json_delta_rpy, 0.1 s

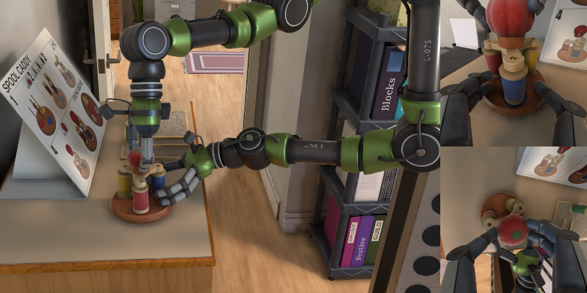R 547 279 1113, 18 -23 -96, 41 -86 29, 44, tips 0 -32 145, 12 28 146, -12 29 145. L 525 254 1019, 71 63 -32, 63 -77 -12, 68, tips 0 43 146, 12 -42 146, -12 -42 147. Base. Camera 266 1151 1629, 12 -87 -47, -99 -16 5

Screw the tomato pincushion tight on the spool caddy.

{"right": {"position": {"x": 0.6, "y": 0.3, "z": 0.1}, "rotation": {"roll": 0.5, "pitch": 0.8, "yaw": -11.2}, "grip": 0.23}}
